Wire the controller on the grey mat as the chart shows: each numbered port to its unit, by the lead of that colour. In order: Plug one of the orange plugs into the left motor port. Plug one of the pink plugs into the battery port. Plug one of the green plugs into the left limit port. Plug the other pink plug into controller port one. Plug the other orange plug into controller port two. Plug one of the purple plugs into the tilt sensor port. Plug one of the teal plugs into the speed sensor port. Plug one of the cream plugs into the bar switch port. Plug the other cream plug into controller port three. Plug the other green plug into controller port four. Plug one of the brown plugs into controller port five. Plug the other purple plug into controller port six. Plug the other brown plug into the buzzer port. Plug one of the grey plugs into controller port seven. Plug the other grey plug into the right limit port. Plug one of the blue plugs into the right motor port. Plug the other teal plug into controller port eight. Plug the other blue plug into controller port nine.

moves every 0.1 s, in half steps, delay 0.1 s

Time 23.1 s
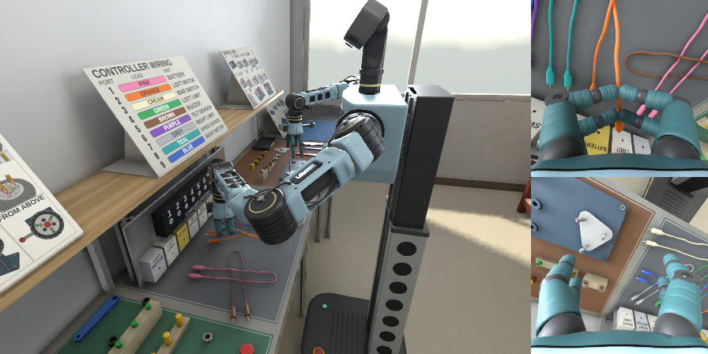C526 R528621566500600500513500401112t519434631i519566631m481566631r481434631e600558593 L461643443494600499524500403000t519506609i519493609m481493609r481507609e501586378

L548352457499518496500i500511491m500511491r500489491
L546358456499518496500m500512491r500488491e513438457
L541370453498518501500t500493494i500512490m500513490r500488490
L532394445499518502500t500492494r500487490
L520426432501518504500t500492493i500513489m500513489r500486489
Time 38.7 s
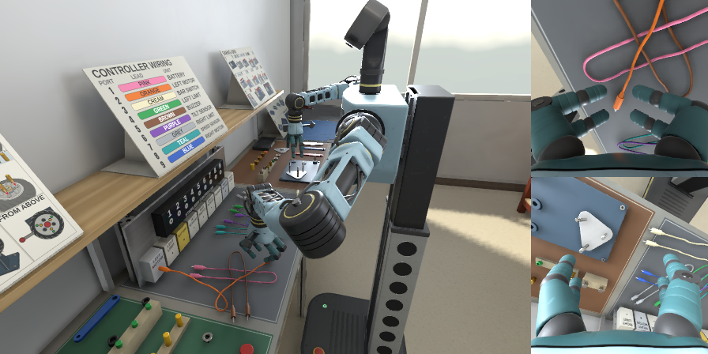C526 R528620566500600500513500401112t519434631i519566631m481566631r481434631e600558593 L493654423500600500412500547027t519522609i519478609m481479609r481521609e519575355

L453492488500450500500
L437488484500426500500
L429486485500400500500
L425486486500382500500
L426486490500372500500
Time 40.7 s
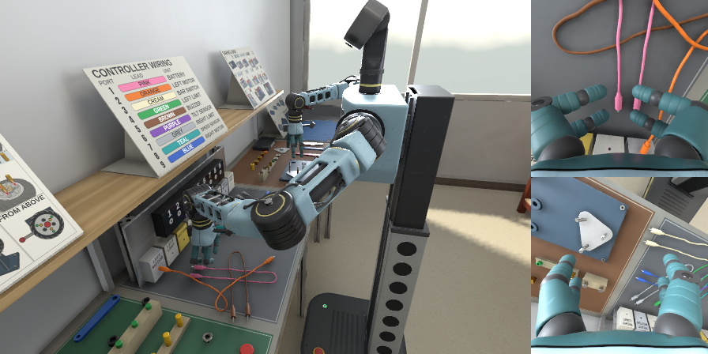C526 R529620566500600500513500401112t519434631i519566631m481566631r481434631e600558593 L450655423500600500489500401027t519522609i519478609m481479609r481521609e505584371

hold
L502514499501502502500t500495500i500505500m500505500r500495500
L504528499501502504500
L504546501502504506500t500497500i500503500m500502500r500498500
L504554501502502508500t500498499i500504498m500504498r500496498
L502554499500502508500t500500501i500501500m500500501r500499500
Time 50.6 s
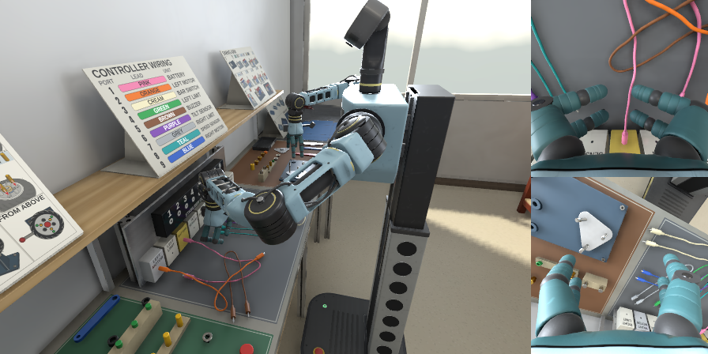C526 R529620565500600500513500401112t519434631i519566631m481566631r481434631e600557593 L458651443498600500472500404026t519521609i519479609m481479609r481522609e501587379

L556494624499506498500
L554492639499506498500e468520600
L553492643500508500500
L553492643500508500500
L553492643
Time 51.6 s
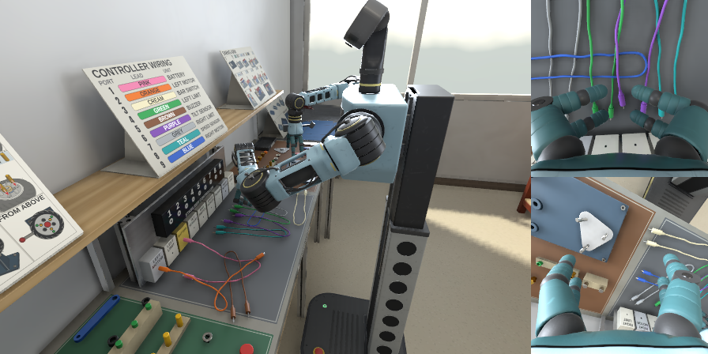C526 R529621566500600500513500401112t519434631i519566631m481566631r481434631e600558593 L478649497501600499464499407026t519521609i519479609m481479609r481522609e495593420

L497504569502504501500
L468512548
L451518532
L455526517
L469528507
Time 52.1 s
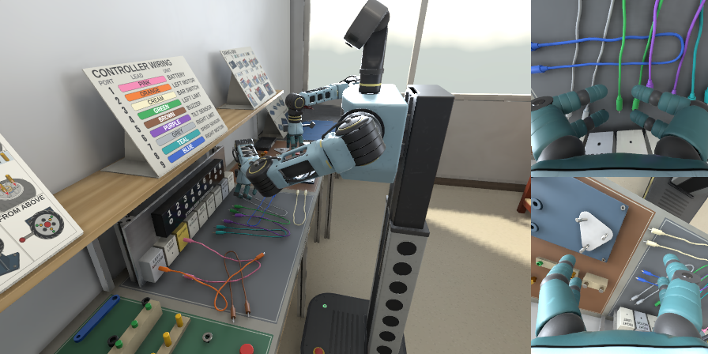C526 R529621566500600500513500401112t519434631i519566631m481566631r481434631e600558593 L475651510501600500462500408026t519521609i519479609m481479609r481522609e498591436

L484522500
hold
hold
hold
hold
hold
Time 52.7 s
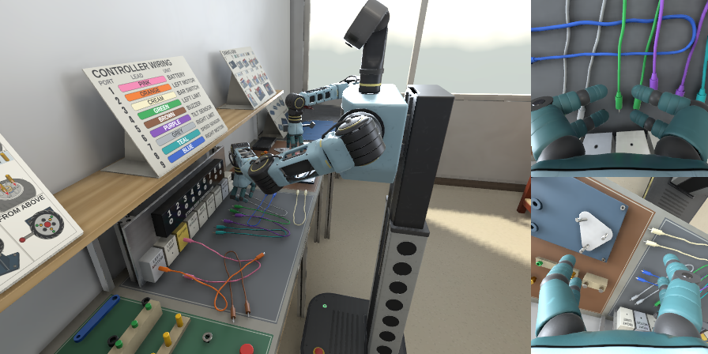C526 R529621566500600500513500401112t519434631i519566631m481566631r481434631e600558593 L472654510500600500462500408026t519521609i519479609m481479609r481522609e499590439

hold
L503512497501500502500t500495500i500505500m500505500r500495500
L506528498501498504500
L508546498502498506500t500499500i500501500m500501500r500499500
L508556498502498508500t500498498i500504498m500504498r500496498
L503554497504498507500t500499500i500501500m500501500r500498500
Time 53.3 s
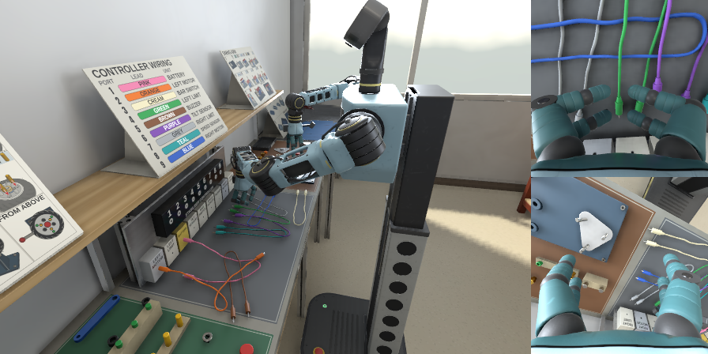C526 R529621566500600500513500401112t519434631i519566631m481566631r481434631e600558593 L473659510498600500462500407019t519517609i519482609m481482609r481518609e500592439

L503544497504500507500
L501528496m500500501
hold
L501504498
hold
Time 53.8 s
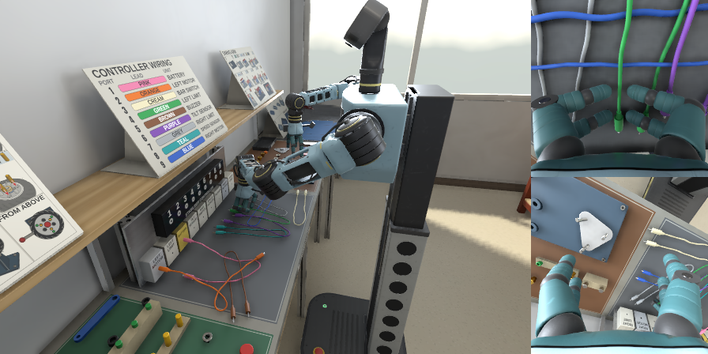C526 R529621566500600500513500401112t519434631i519566631m481566631r481434631e600558593 L473666510495600502463500407016t519516609i519484609m481484609r481516609e502595439

hold
Lt500495500i500505500m500505500r500495500
hold
Lt500495500i500505500m500505500r500495500
Lt500495500i500505500m500505500r500495500
Lt500495500i500505500m500505500r500495500
Lt500495500i500505500m500503500r500495500
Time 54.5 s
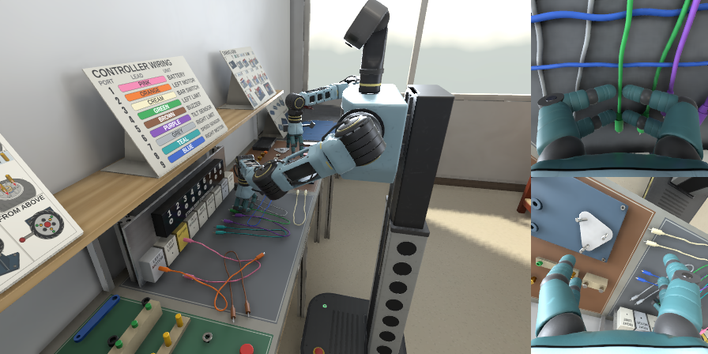C526 R529621566500600500513500401112t519434631i519566631m481566631r481434631e600558593 L473667510494600502463500407004t519510609i519489609m481489609r481511609e502595439

Lt500495500i500505500m500499500r500501500
Lt500499499i500501499m500502499r500498499
Lt500495495i500508494m500509494r500492494
Lt500491492i500514489m500515489r500486489
Lt500489490i500517485m500517485r500483485
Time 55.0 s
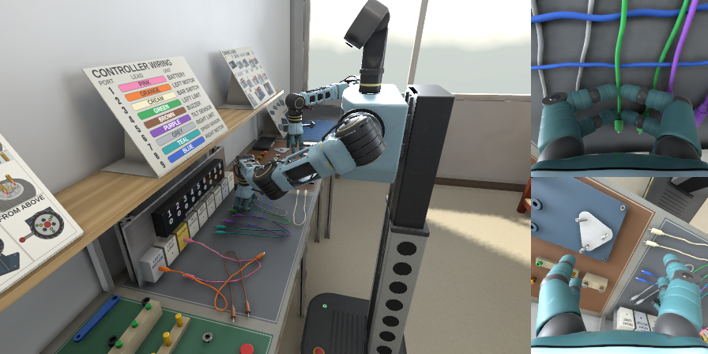C526 R529621566500600500513500401112t519434631i519566631m481566631r481434631e600558593 L473666510495600502463500407000t519507610i519491610m481491610r481509610e502595439

Lt500490492i500515488m500514488r500485488
hold
Lt500490491i500515487m500514488r500486488
Lt500489491
hold
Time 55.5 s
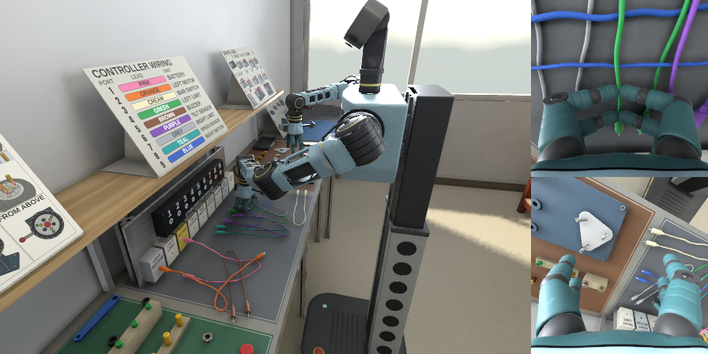C526 R529621566500600500513500401112t519434631i519566631m481566631r481434631e600558593 L473667510494600502463500407000t519507609i519492609m481493608r481507608e502595439

hold
L501484498
L501468498
L505442496e480478487
L511418495
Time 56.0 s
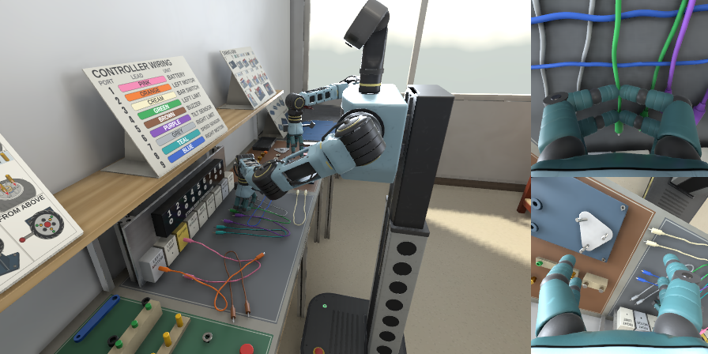C526 R529621566500600500513500401112t519434631i519566631m481566631r481434631e600558593 L473665510494600502463500407000t519507609i519492609m481493608r481507608e502595438

L527394486499498498500
L546378479
L564372470
L575372464497496497500
L576370460
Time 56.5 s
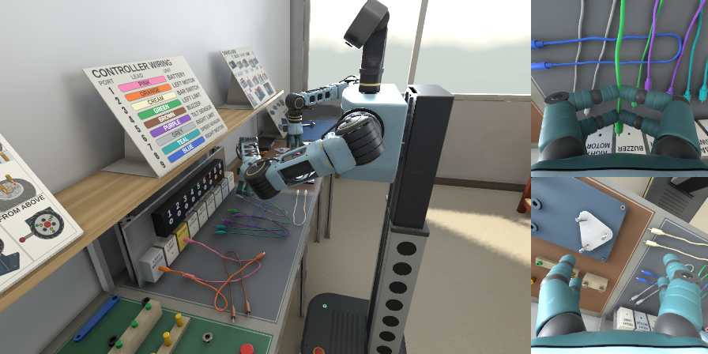C526 R528621566500600500513500401112t519434631i519566631m481566631r481434631e600557593 L479645508495600503463501407000t519505608i519494608m481493608r481506608e496590431

L572368459497496497500e470450473
L562366455497496497500r500486488e461420472
L555362453498496499500e456394471
L549360451499496502500e460376470
L545360452500496508500m500515488e469362469
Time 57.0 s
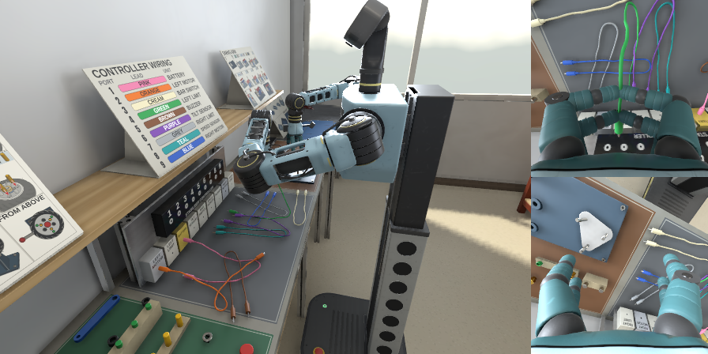C526 R529621566500600500513500401112t519434631i519566631m481566631r481434631e600557593 L492618500495600503466501406000t519505608i519494607m481493608r481506608e490580424

Re499502502 L541360453502496514500e480350466
L537358454504494515500e495340466
L530356460505494517500e509340466
L521354465505494517500e522350469
L515350471505496519500e534362472
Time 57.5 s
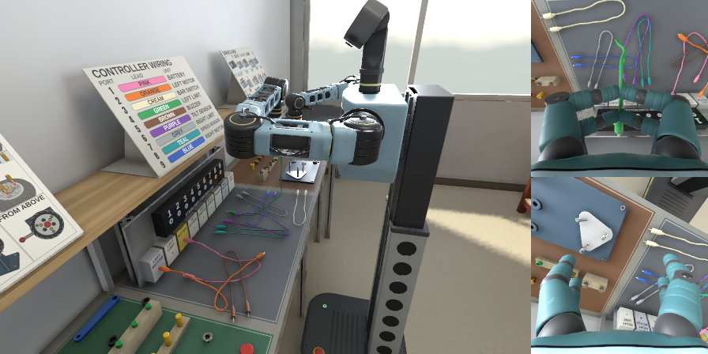C526 R529621566500600500513500401112t519434631i519566631m481566631r481434631e600557593 L499590492485599505469500405000t519505608i519494607m481493608r481506608e486550417

L509350473505496519500e544370471
L508350475505496519500e549384474
L508354475505496517500e555392472
L507370479504498515500e554410477
L507388481e554422479
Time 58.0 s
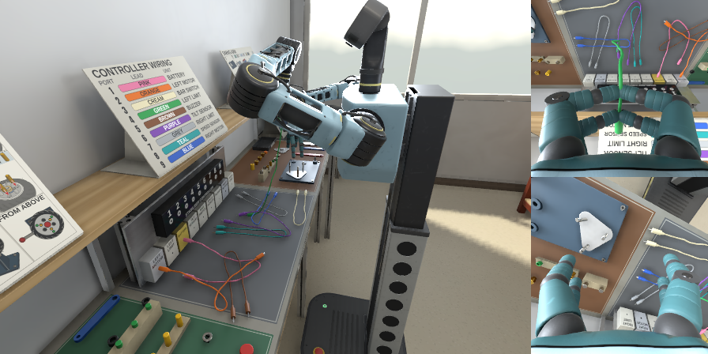C526 R529621566500600500513500401112t519434631i519566631m481566631r481434631e600558593 L501561487472596508471500404000t519505608i519494607m481493608r481506608e494525411

L504414486502500506500e542444486
L503438489r500485487
L502464491
hold
hold
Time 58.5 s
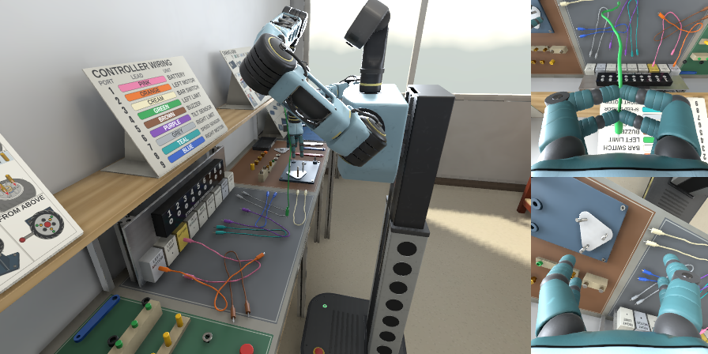C526 R529621566500600500513500401112t519434631i519566631m481566631r481434631e600558593 L501544485468594509472500404000t519505608i519494607m481493609r481506609e502514408

hold
L503498497
hold
Lm500515487
hold
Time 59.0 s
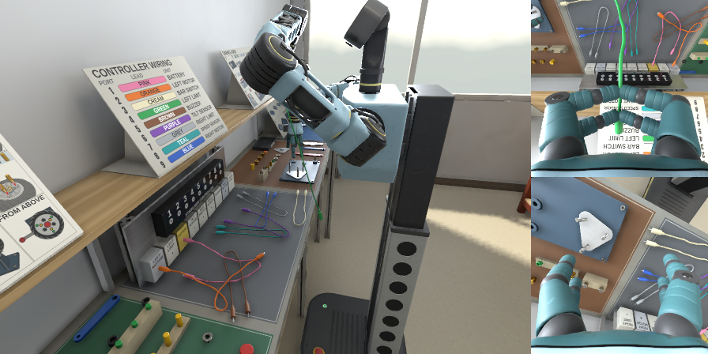C526 R529621566500600500513500401112t519434631i519566631m481566631r481434631e600557593 L501543484467594509472500404000t519505608i519494607m481493609r481507609e502514408

hold
hold
hold
hold
hold
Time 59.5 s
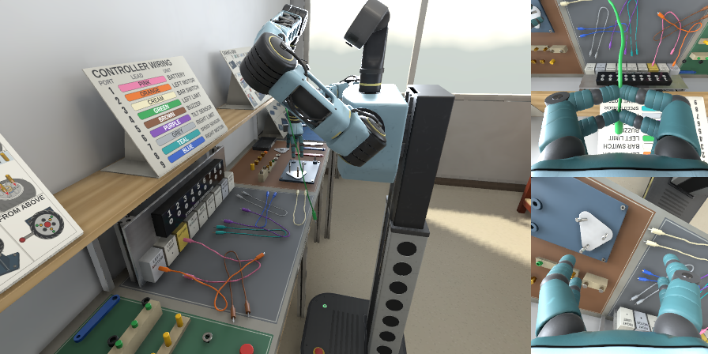C526 R529621566500600500513500401112t519434631i519566631m481566631r481434631e600557593 L501543484467594509472500404000t519505608i519494607m481493609r481507609e502514408

hold
hold
hold
hold
hold
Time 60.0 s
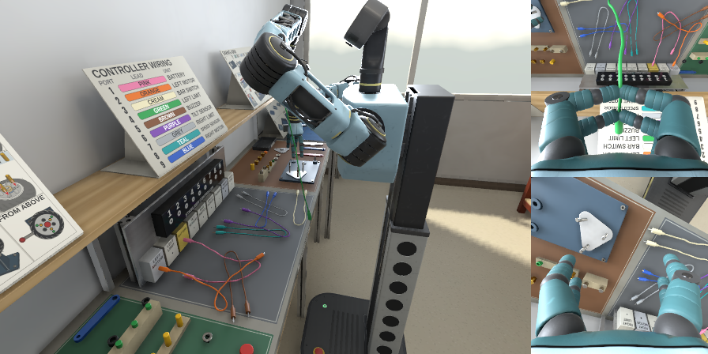C526 R529621566500600500513500401112t519434631i519566631m481566631r481434631e600557593 L501543484467594509472500404000t519505608i519494607m481493609r481507609e502514408

hold
hold
hold
hold
hold
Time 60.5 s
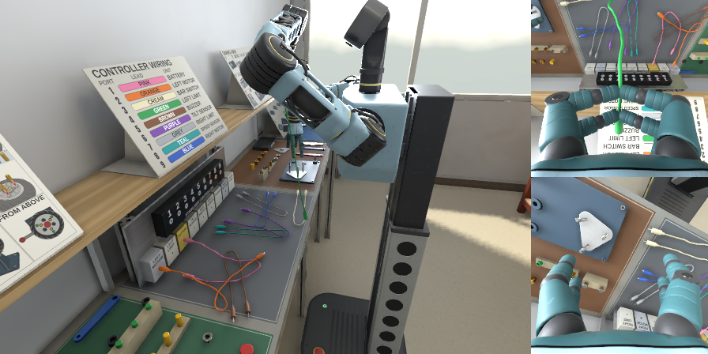C526 R529621566500600500513500401112t519434631i519566631m481566631r481434631e600557593 L501543484467594509472500404000t519505608i519494607m481493609r481507609e502514408

hold
hold
hold
hold
hold
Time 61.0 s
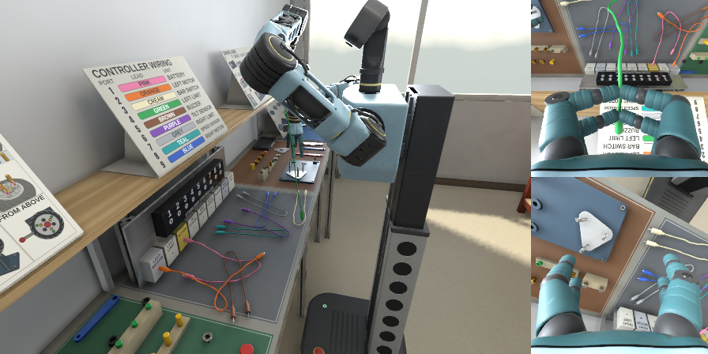C526 R529621566500600500513500401112t519434631i519566631m481566631r481434631e600557593 L501543484467594509472500404000t519505608i519494607m481493609r481507609e502514408

hold
hold
hold
hold
hold
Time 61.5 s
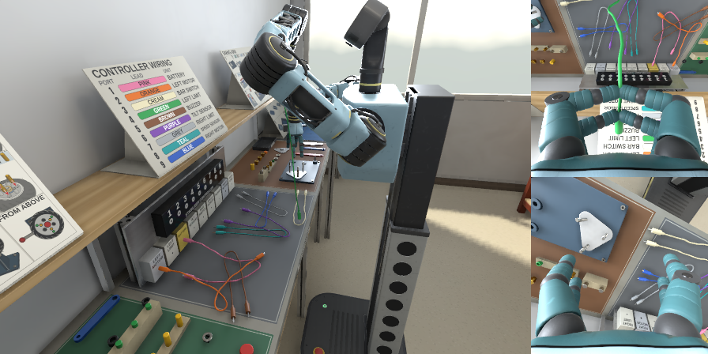C526 R529621566500600500513500401112t519434631i519566631m481566631r481434631e600557593 L501543484467594509472500404000t519505608i519494607m481493609r481507609e502514408

hold
hold
hold
hold
hold
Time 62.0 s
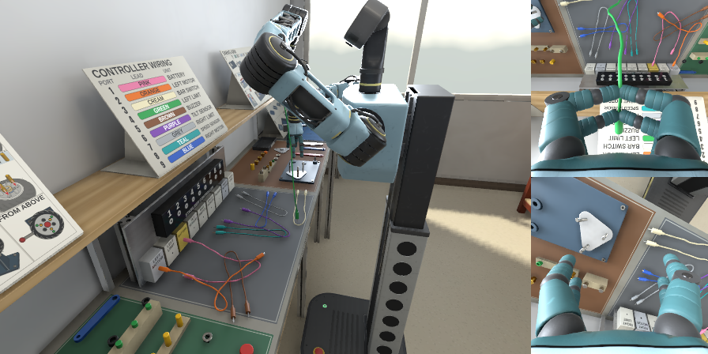C526 R529621566500600500513500401112t519434631i519566631m481566631r481434631e600557593 L501543484467594509472500404000t519505608i519494607m481493609r481507609e502514408

hold
hold
hold
hold
hold
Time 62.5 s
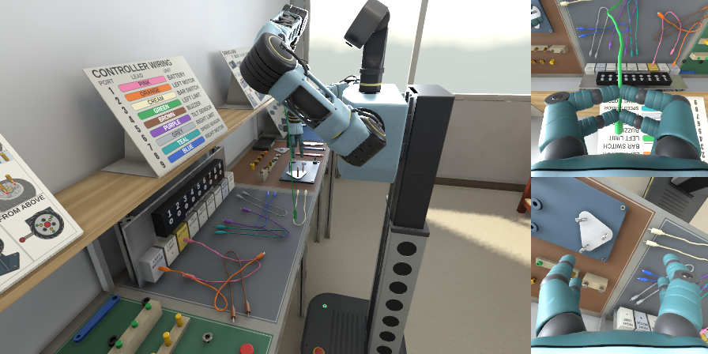C526 R529621566500600500513500401112t519434631i519566631m481566631r481434631e600557593 L501543484467594509472500404000t519505608i519494607m481493609r481507609e502514408

hold
hold
hold
hold
hold
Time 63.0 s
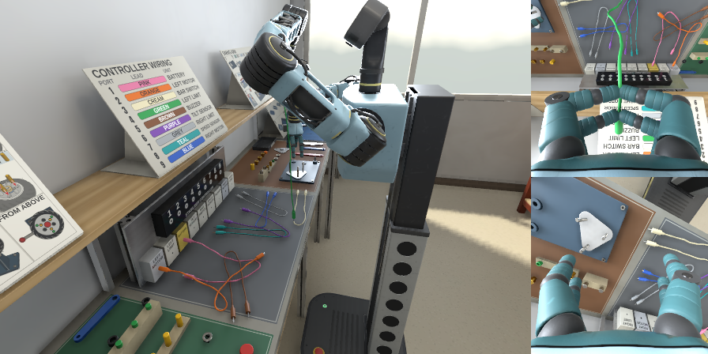C526 R529621566500600500513500401112t519434631i519566631m481566631r481434631e600557593 L501543484467594509472500404000t519505608i519494607m481493609r481507609e502514408

hold
hold
hold
hold
hold
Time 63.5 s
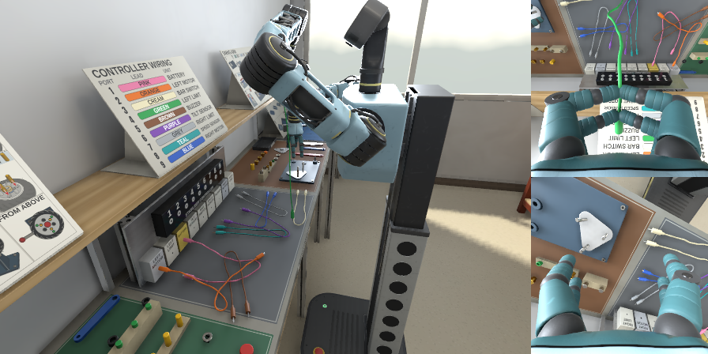C526 R529621566500600500513500401112t519434631i519566631m481566631r481434631e600557593 L501543484467594509472500404000t519505608i519494607m481493609r481507609e502514408

L503498495
L500500484
L497500466
L488502437e502510441
L483504409e514508411
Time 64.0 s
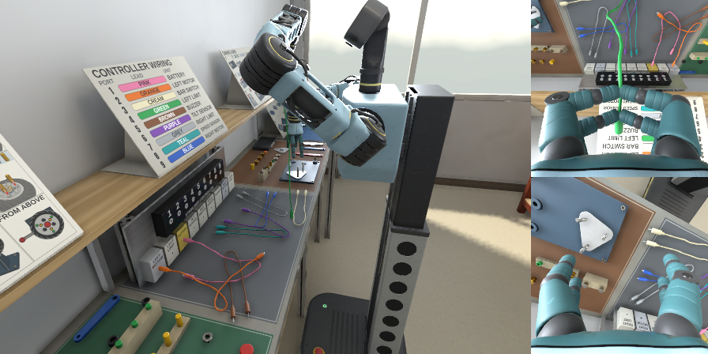C526 R529621566500600500513500401112t519434631i519566631m481566631r481434631e600557593 L501543483467594510472500404000t519505608i519494607m481493609r481507609e502514406

L479506381e519520384
L478510361e521538369
L475528353e522560365
L474548356i500514489
L475576368497498497500
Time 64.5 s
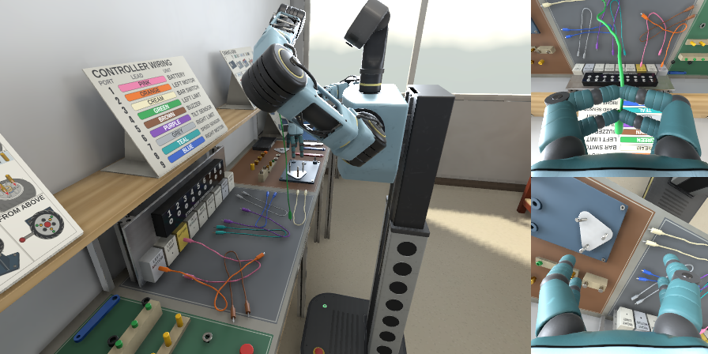C526 R529620566500600500513500401112t519434631i519566631m481566631r481434631e600557593 L497545461467594511471501404000t519505608i519494608m481493609r481507609e505520384

L479596379496498493500
L478612392495498491500
L475620403495498489500
L468628416494500487500
L461632428493500483500
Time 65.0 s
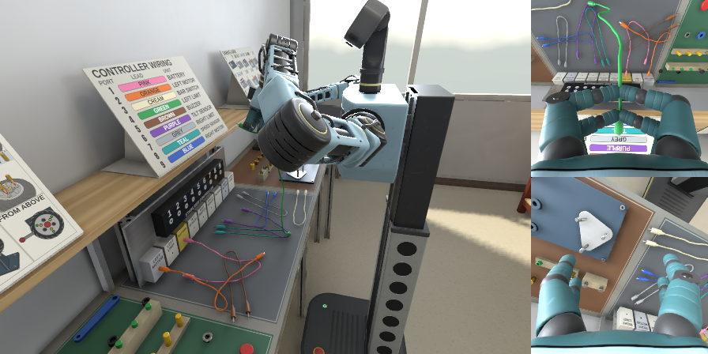C526 R528620566500600500513500401112t519434631i519566631m481566631r481434631e600557593 L491564437470595510472501404000t519505608i519495608m481493609r481507609e512539361

L454634438493500481500
L447636446493500481500
L444636457493500483500
L440638471494500485500
L436638487495498489500
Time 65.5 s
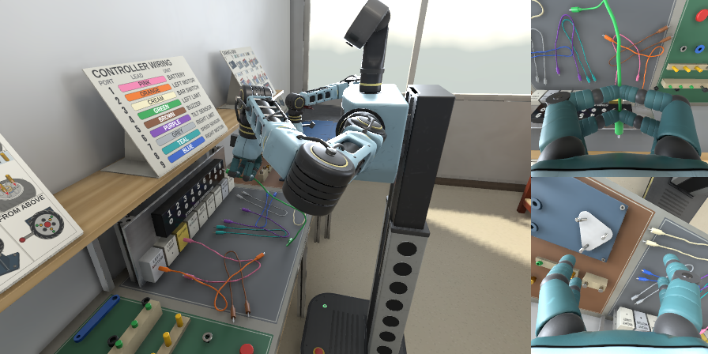C526 R528620566500600500513500401112t519434631i519566631m481566631r481434631e600557593 L482591425483598506472501404000t519505608i519495608m481493609r481506609e520553353

L433640498495498491500
L431640507496500493500e450516535
L432640509496500493500e443518541
L437642505498500492500e445520542
L443644497498500494500e450528543
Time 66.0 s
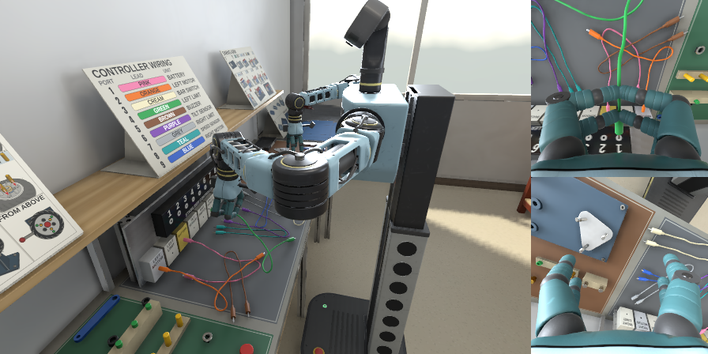C526 R528620566500600500513500401112t519434631i519566631m481566631r481434631e600557593 L468619424492600502472500404000t519505608i519495608m481493609r481506609e512557357

L449644487498500494500
L451640482499500496500
L440622488499500496500
L427600498499500496500
L414570512
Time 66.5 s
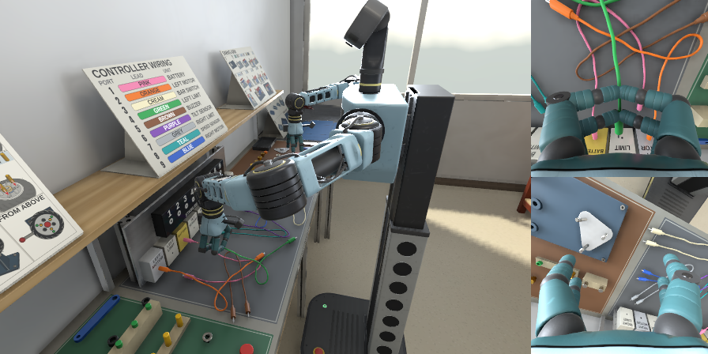C526 R529620565500600500513500401112t519434631i519566631m481566631r481434631e600557593 L457647422498600501472500404000t519505608i519495608m481494609r481507609e503564366

L410546521498500499500
L421526522
L439514519
L464508512501500502500
hold
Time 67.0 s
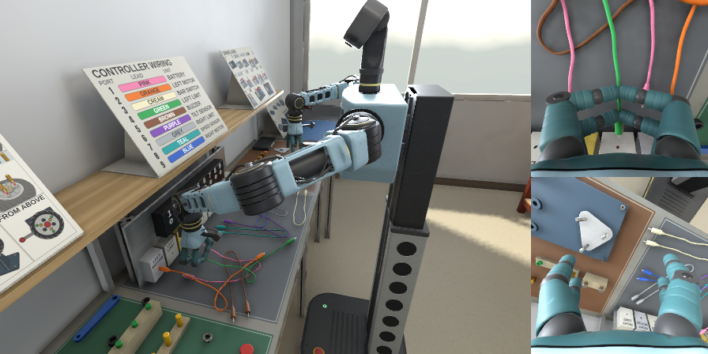C526 R528621566500600500513500401112t519434631i519566631m481566631r481434631e600557593 L441658424501600500472500404000t519505608i519495608m481493609r481507609e494570380

hold
hold
L501498502
hold
hold
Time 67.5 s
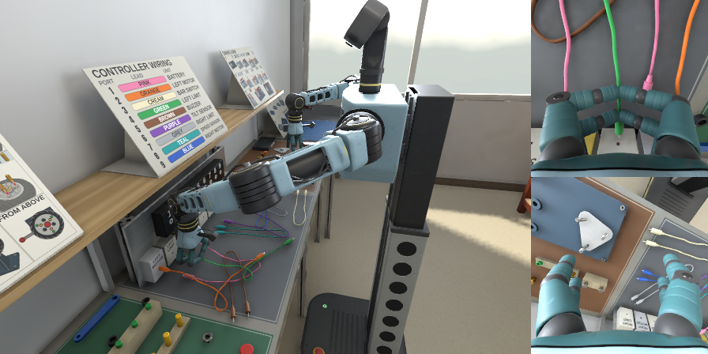C526 R529620566500600500513500401112t519434631i519566631m481566631r481434631e600557593 L439658425500600500472500404000t519505608i519495608m481493609r481507609e493571382

hold
hold
hold
hold
L502498499
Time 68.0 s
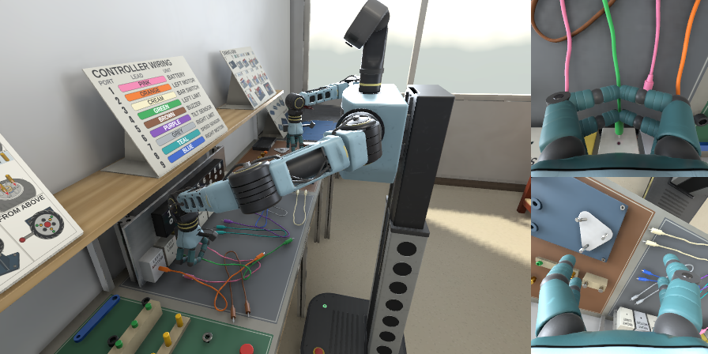C526 R528620566500600500513500401112t519434631i519566631m481566631r481434631e600557593 L439658426500600500472500404000t519505608i519495608m481493609r481507609e493571382

L498494501
L495492504
L493490504
L491494505
L490500503
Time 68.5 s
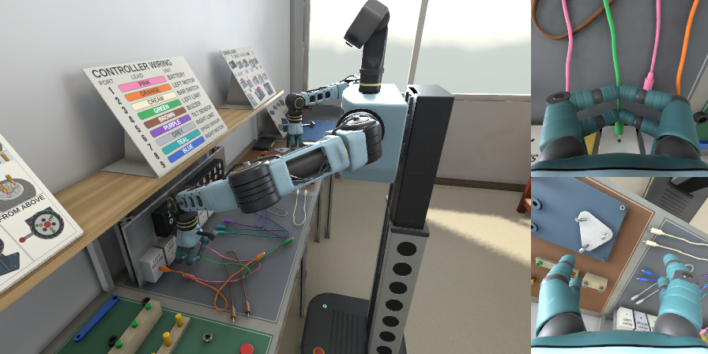C526 R528620566500600500513500401112t519434631i519566631m481566631r481434631e600557593 L438657426500600500472500404000t519505608i519495608m481493609r481507609e493570383

L490504501e492500517
L490504501
L490498501
L490494503
L490492501
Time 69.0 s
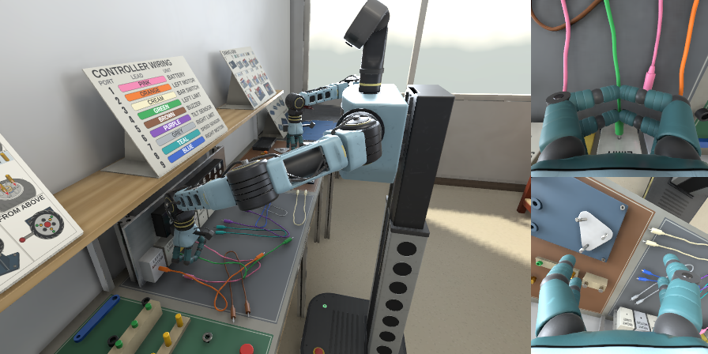C526 R528620566500600500513500401112t519434631i519566631m481566631r481434631e600557593 L436658427500600500472500404000t519505608i519495608m481493609r481507609e492570385

L486492502
L484494502
L483496505
L481496505
L477496506
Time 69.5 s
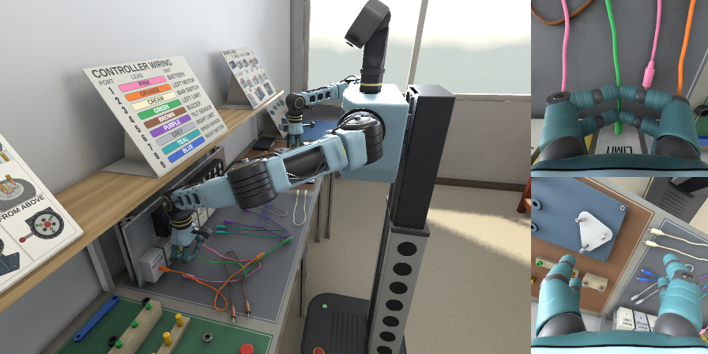C526 R529620565500600500513500401112t519434631i519566631m481566631r481434631e600557593 L434657427501600500472500404000t519505608i519495608m481493609r481507609e491571387

L475496507
L475498507
L498502501500500500500
L499500498
hold
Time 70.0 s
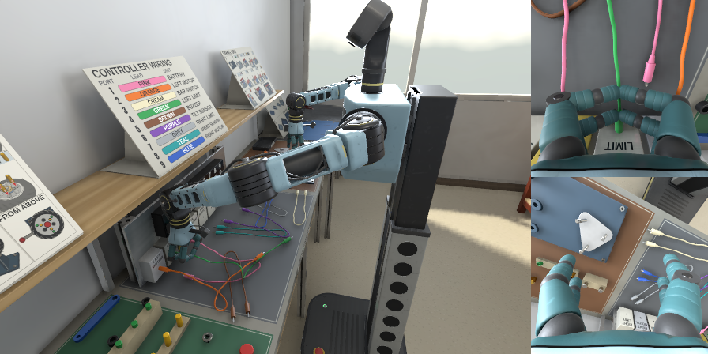C526 R529620565500600500513500401112t519434631i519566631m481566631r481434631e599558593 L433656427500600500472500404000t519505608i519495608m481493609r481507610e491571389

hold
hold
hold
hold
hold
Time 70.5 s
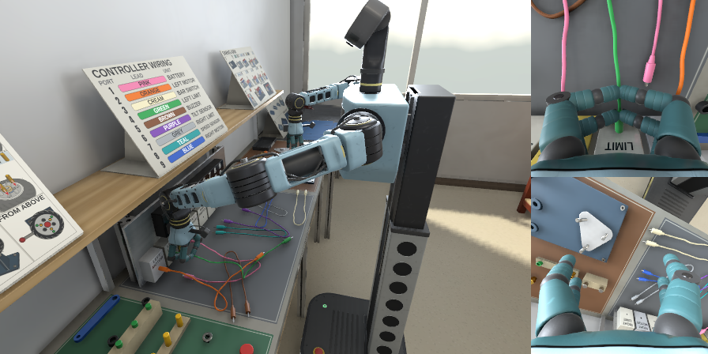C526 R529620566500600500512500401112t519434631i519566631m481566631r481434631e600558593 L433657427501600500472500404000t519505608i519495608m481493609r481507610e491571388

hold
hold
hold
hold
hold
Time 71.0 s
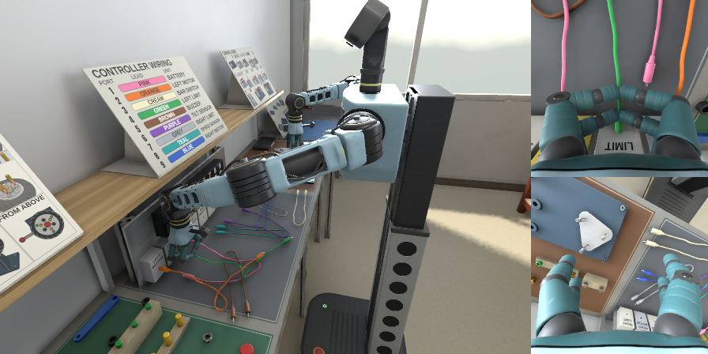C526 R529620566500600500513500401112t519434631i519566631m481566631r481434631e600557593 L433657427501600500472500404000t519505608i519495608m481493609r481507610e491571388

hold
hold
L500498500501500502500
L504498499t500496495i500508493m500510490r500490490
L506494498t500506499i500496498m500498496r500502496
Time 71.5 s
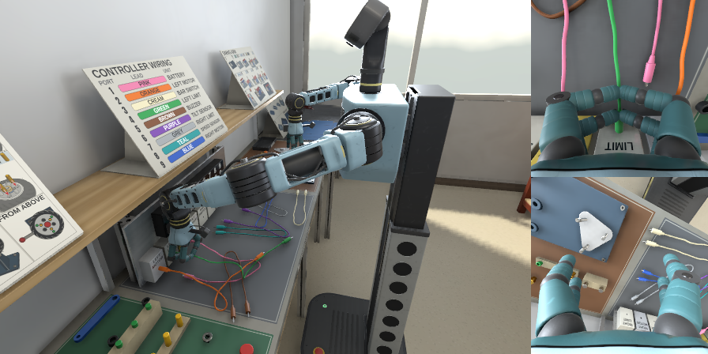C526 R529620566500600500513500401112t519434631i519566631m481566631r481434631e600557593 L433657427500600500472500404000t519505608i519495608m481493609r481507610e491571388

L509488495t500513500i500486501m500487499r500512499
L523478492t500512501i500484502m500485501r500515500
L540470489t500512501i500486502r500513502
L565472482t500506501i500493501m500494501r500506501
L587480478i500498500
